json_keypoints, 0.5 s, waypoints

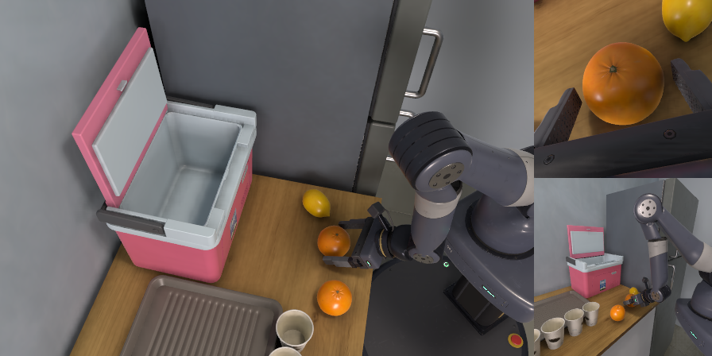R 365 -191 39, 44 -67 -59, -84 -55 -1, 93. Camera 809 231 1090, -31 -51 -80, -85 52 -1
{"arm": {"points": [311.3, -110.7, 110.3, 411.8, -160.3, 39.4, 317.2, -222.1, 38.5]}}

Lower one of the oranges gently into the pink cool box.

{"arm": {"points": [316.6, -120.1, 102.6, 415.9, -170.4, 31.7, 323.9, -230.6, 30.8]}}
